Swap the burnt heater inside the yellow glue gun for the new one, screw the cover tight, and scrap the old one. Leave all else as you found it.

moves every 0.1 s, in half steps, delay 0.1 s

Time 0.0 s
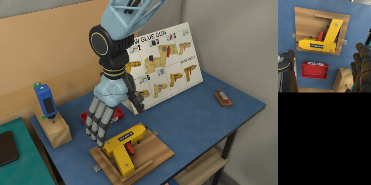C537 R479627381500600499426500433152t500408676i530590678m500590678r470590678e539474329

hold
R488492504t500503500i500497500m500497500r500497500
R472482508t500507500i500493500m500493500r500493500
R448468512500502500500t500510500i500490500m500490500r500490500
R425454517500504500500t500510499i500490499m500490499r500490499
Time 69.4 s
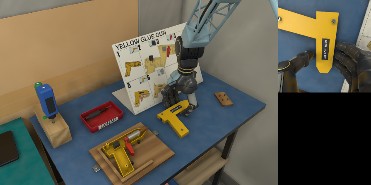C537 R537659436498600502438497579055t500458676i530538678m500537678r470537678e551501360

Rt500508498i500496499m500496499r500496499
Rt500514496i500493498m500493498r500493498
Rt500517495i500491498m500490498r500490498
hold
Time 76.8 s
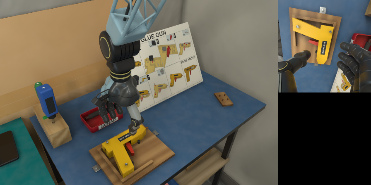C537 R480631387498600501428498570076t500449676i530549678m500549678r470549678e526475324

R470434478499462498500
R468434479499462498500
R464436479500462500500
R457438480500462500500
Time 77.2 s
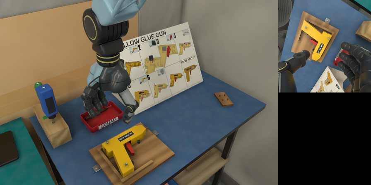C537 R474617382498600500411498546079t500448676i530550678m500550678r470550678e530469317

R451444485499462498500
R444450489499462498500
R437458493498462501500
R430468497498462501500
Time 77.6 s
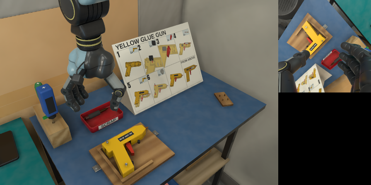C537 R463604379499600500402499519079t500448676i530550678m500550678r470550678e531467313

R425482504500462500500
R423490509500462500500
R426494515500462500500
R427494521501462502500
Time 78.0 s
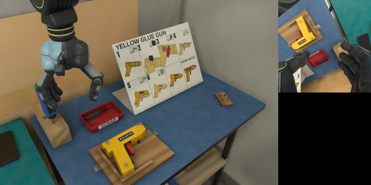C537 R448599380499600499401499490079t500448676i530550678m500550678r470550678e526471317

R428492527501462502500
R432486534501462502500
R441482543501462502500
R448478551501462502500
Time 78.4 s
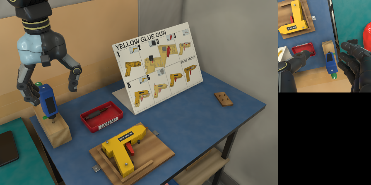C537 R432597385499600498408498462079t500448676i530550678m500550678r470551678e519479325

R451478560500464500500
R452486562500466500500
R465510548501476502500
R479528529503488501500
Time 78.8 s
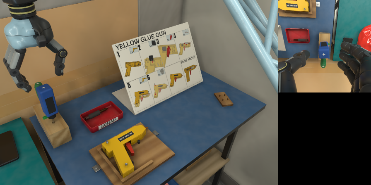C537 R421593398499600498422498438079t500448676i530550678m500550678r470551678e512490335

R491522514503496501500
hold
hold
hold
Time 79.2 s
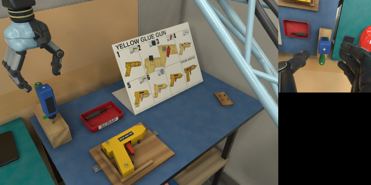C537 R418597402499600498426498433079t500448676i530550678m500550678r470551678e509495338

R500520500
R503542501
R503564501502500499500
R500576500
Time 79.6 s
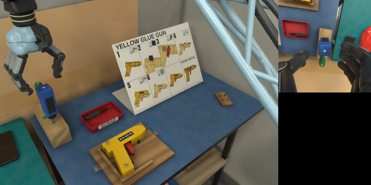C537 R418601402499600498425498433079t500448676i530550678m500550678r470551678e509496339

R499586498502500499500
R500586500504500498500
R502586499504500495500
R500580500506500494500
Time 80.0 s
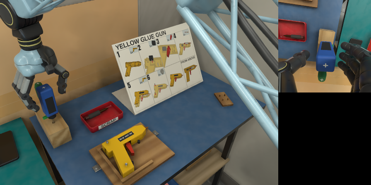C537 R419619402500600500425500434079t500448676i530550678m500550678r470551678e505502341

R506558506511500487500
R513528511519500481500
R512508510519500481500
R511502508517500484500
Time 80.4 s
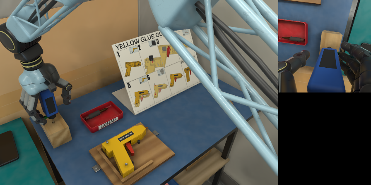C537 R420631403509599508426512434080t500448676i530550678m500551678r470551678e498508340

Rm500497500
R503500501504500495500
R501496502m500497500
Rm500496500
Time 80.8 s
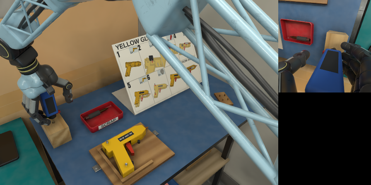C537 R422632404516598515427522435082t500448676i530550678m500553678r470551678e494508336

R501498502500500500500t500502500i500498500m500499500r500498500
R499494498496500505500t500503500i500499500r500499500
R496488497493502508500t500507500i500496500m500496500r500497500
R493482495487502514500t500513499i500494500m500493500r500494500
